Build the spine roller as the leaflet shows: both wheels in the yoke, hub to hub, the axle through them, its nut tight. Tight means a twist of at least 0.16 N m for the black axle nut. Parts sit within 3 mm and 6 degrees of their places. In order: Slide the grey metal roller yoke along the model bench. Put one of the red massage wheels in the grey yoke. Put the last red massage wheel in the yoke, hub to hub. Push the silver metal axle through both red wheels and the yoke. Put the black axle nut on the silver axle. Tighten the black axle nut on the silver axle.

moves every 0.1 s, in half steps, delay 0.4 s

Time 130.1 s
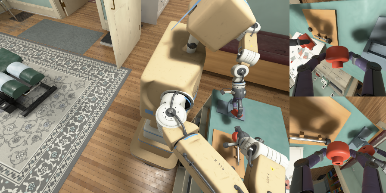C555 R625668307541579546491454588048t500468646i500533646e560593235 L637668342511575435524562575049t500532646i500467647e647601434

R542494593557558548500 L551494591501454573500
R541496594556556551500 L549496593504454574500
R542498593556554553500 L546494585506458570500
R541502591555552556500e538556566 L542494576507462561500
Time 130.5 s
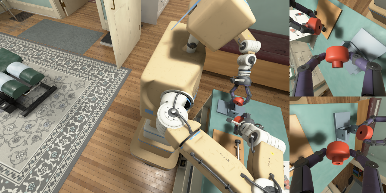C555 R635667328541571557545429555048t500468646i500533646e572601243 L647666361496573431463563569049t500532646i500467647e640605460

R535508583553548553500e528556563 L531496557508472549500
R531516574548542549500 L519496536506482533500
R524518554538532539500 L507496517504490516500
R513514535523520525500 L502496506502496506500
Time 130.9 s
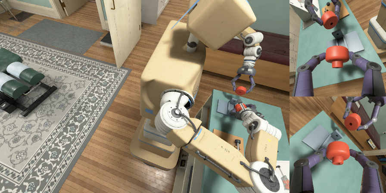C555 R644667349540562568583445501048t500468646i500533646e582612255 L657666381481568429418529550049t500532646i500467647e634604471

R504508516512512513500
R499502506 L496498498
R499498498
hold
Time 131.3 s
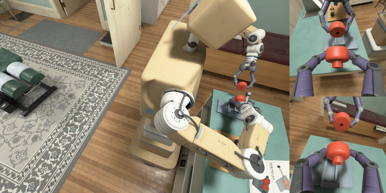C555 R651670364540553575592481465048t500468646i500533646e586623268 L661665388476566429409509539049t500532646i500467647e633604472

hold
hold
hold
R495498496 L495496496
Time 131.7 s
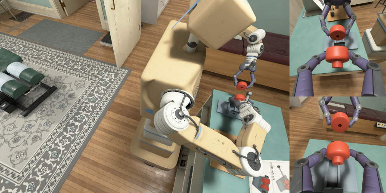C555 R651671365540552575591486461048t500468646i500533646e586626270 L661665388476566429409509539049t500532646i500467647e633604472

hold
L495498496
R496496498
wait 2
R496504498
R494512499503500500500 L497496500
